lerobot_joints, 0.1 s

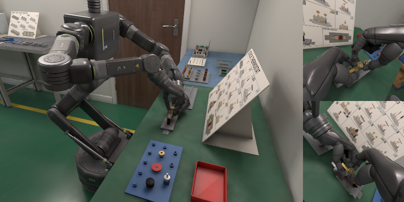R joints 79 65 -80 109 66 -55 28, 511 -271 66, 0 0 -100, 94 35 0, 14, tips 13 31 125, 24 61 126, 6 60 126, -10 40 65, -21 39 59. L joints 66 -1 -83 60 91 -17 41, 513 -266 34, -32 -82 -47, -93 36 0, 5, tips 15 -32 124, 15 -61 125, 7 -44 65, -10 -42 57, -21 -41 52. Torso joints 253. Base. Camera 628 -962 491, -25 83 -50, 95 30 1
{"right_j1.pos": 78.8, "right_j2.pos": 64.8, "right_j3.pos": -79.6, "right_j4.pos": 108.6, "right_j5.pos": 66.2, "right_j6.pos": -55.1, "right_j7.pos": 28.0, "right_grip.pos": 15, "right_thumb_x.pos": 12.9, "right_thumb_y.pos": 30.8, "right_thumb_z.pos": 124.9, "right_index_x.pos": 23.6, "right_index_y.pos": 60.8, "right_index_z.pos": 125.5, "right_middle_x.pos": 6.3, "right_middle_y.pos": 59.7, "right_middle_z.pos": 126.0, "right_ring_x.pos": -9.6, "right_ring_y.pos": 40.5, "right_ring_z.pos": 65.2, "right_little_x.pos": -21.2, "right_little_y.pos": 38.8, "right_little_z.pos": 58.8, "left_j1.pos": 66.5, "left_j2.pos": -1.3, "left_j3.pos": -83.0, "left_j4.pos": 60.4, "left_j5.pos": 91.3, "left_j6.pos": -16.8, "left_j7.pos": 40.6, "left_grip.pos": 6, "left_thumb_x.pos": 15.5, "left_thumb_y.pos": -32.3, "left_thumb_z.pos": 123.9, "left_index_x.pos": 15.5, "left_index_y.pos": -61.1, "left_index_z.pos": 124.9, "left_middle_x.pos": 6.7, "left_middle_y.pos": -44.1, "left_middle_z.pos": 64.7, "left_ring_x.pos": -10.0, "left_ring_y.pos": -42.4, "left_ring_z.pos": 57.4, "left_little_x.pos": -21.5, "left_little_y.pos": -40.9, "left_little_z.pos": 52.3, "t1.pos": 253.4, "forward.pos": 0.0, "left.pos": 0.0, "turn_left.pos": 0.0}

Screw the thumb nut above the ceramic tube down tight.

{"right_j1.pos": 78.7, "right_j2.pos": 64.9, "right_j3.pos": -79.6, "right_j4.pos": 108.5, "right_j5.pos": 66.4, "right_j6.pos": -54.9, "right_j7.pos": 27.8, "right_grip.pos": 0, "right_thumb_x.pos": 15.9, "right_thumb_y.pos": 43.8, "right_thumb_z.pos": 121.9, "right_index_x.pos": 22.6, "right_index_y.pos": 55.8, "right_index_z.pos": 124.5, "right_middle_x.pos": 6.3, "right_middle_y.pos": 54.7, "right_middle_z.pos": 124.0, "right_ring_x.pos": -9.7, "right_ring_y.pos": 40.6, "right_ring_z.pos": 65.7, "right_little_x.pos": -21.2, "right_little_y.pos": 39.8, "right_little_z.pos": 58.9, "left_j1.pos": 66.5, "left_j2.pos": -1.3, "left_j3.pos": -82.7, "left_j4.pos": 60.3, "left_j5.pos": 91.7, "left_j6.pos": -17.0, "left_j7.pos": 40.1, "left_grip.pos": 0, "left_thumb_x.pos": 16.1, "left_thumb_y.pos": -40.7, "left_thumb_z.pos": 121.6, "left_index_x.pos": 15.8, "left_index_y.pos": -56.6, "left_index_z.pos": 123.7, "left_middle_x.pos": 6.6, "left_middle_y.pos": -44.2, "left_middle_z.pos": 64.7, "left_ring_x.pos": -10.1, "left_ring_y.pos": -42.6, "left_ring_z.pos": 57.3, "left_little_x.pos": -21.1, "left_little_y.pos": -40.9, "left_little_z.pos": 52.3, "t1.pos": 253.3, "forward.pos": -0.1, "left.pos": 0.2, "turn_left.pos": 0.0}
